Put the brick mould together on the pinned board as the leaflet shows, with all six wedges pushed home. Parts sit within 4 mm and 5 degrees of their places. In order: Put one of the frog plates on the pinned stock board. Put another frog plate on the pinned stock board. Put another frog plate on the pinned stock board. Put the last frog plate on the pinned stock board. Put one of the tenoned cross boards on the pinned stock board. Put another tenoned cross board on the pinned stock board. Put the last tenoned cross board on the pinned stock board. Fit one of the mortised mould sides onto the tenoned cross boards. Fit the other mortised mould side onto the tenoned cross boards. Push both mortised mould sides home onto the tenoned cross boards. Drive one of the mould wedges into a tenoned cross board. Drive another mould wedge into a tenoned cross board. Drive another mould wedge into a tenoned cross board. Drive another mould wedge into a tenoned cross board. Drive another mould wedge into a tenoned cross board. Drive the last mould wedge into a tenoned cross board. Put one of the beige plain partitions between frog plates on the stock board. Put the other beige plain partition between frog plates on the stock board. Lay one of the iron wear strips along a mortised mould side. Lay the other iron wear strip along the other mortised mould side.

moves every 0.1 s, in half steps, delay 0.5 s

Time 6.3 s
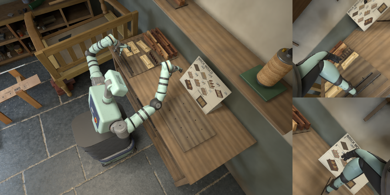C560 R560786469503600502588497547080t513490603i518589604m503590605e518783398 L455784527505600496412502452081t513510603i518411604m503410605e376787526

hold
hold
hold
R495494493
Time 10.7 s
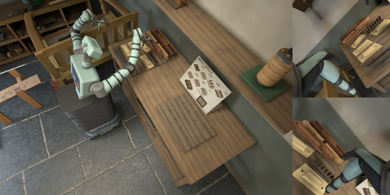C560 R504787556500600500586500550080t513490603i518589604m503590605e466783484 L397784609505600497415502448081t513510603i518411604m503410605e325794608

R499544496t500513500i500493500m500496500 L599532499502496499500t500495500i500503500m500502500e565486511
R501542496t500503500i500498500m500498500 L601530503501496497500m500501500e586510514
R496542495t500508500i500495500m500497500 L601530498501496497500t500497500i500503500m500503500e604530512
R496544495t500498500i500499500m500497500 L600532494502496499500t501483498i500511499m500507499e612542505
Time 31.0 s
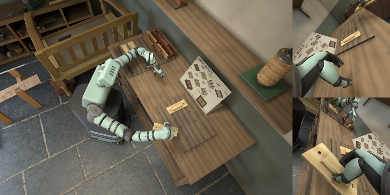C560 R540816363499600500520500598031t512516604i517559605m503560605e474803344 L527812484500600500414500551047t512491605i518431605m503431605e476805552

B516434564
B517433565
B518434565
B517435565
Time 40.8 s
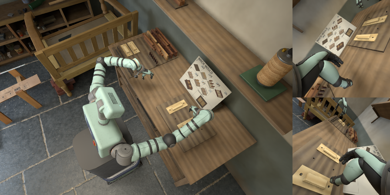C560 R587799386499600499486501599051t513508604i518571606m503571605e538789328 L504795464500600500401500485051t512493605i518429606m503429605e412767484

R481518524500560500500 L508528469500502500500
R480518522500562500500 L507526472
R480518522500562500500 L505522473499502498500
R480518522500562500500 L506520475
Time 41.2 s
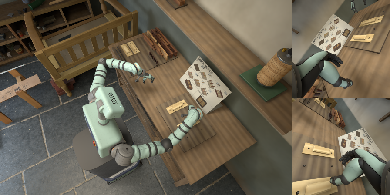C560 R583804391499600500533501594051t512508604i518571606m503571605e534801326 L506802458500600500401500487051t512493605i518429606m503429605e416772483

R480518522500562500500 L505518479500502500500
R481518524499560498500e485496535 L505516479
R480516522499556498500e497484527 L504514482
R483514519500550500500e502478523 L502512482
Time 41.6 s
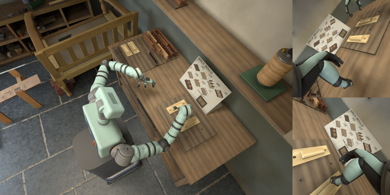C560 R579809397499600500573501569051t512508604i518571606m503571605e529806330 L508809452500600499401500488051t512493605i518429606m503429605e420776483

R488510513500542500500e502476523 L503510484
R491506510500532500500e502478518 L502508487502502499500
R493504505500522500500e502482512 L500504489
R496500499
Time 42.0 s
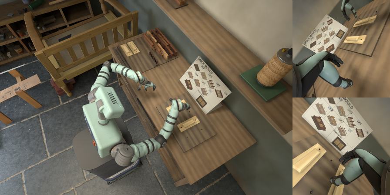C560 R575813403500600500596501529051t512508604i518571606m503571605e526806338 L510814448500600499401500489051t512493605i518429606m503429605e423779482

hold
hold
hold
hold
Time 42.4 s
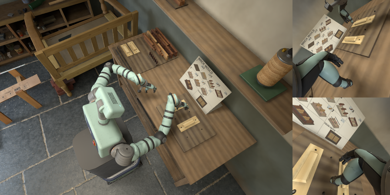C560 R573816406500600499600500500051t512508604i518571606m503571605e526803342 L510817445500600500401500490051t512493605i518429606m503429605e424782482

B500501501
B502506503
B505513506
B508520510
B510526514
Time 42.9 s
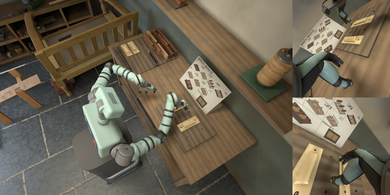C560 R572817406500600500600500498051t512508604i518571606m503571605e526802342 L511817445500600500401500490051t512493605i518429606m503429605e424782482

B512533518
B514539521
B516545524
B517550526
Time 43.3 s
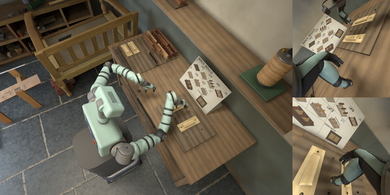C560 R571816413499600500600501500051t512508604i518571606m503571605e525802349 L508816451500600500401500488051t512493605i518429606m503429605e421782487

R496496501 B519555529
B521558531
B522561533
B522564534
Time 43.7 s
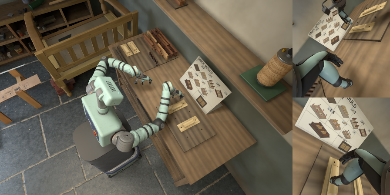C560 R563817441499600500600501506051t512508604i518571606m503571605e522802373 L498816474500600500402500482051t512493605i518429606m503429605e409781504

B522566535
B523566535
B523566535
B523566535
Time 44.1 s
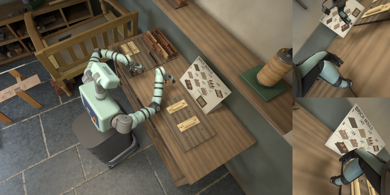C560 R549817481499600499599501516051t512508604i518571606m503571605e514802409 L481817508500600500404500473051t512493605i518429606m503429605e389781529

B522565534
B522563533
B521560532
L501496496500500500500 B519556530
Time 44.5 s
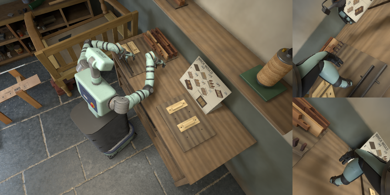C560 R527816524500600499596500526051t512508604i518571606m503571605e500802449 L457817544500600500407500462051t512493605i518429606m503429605e364781555

B518552528
B517547525
B515542522
B513536519
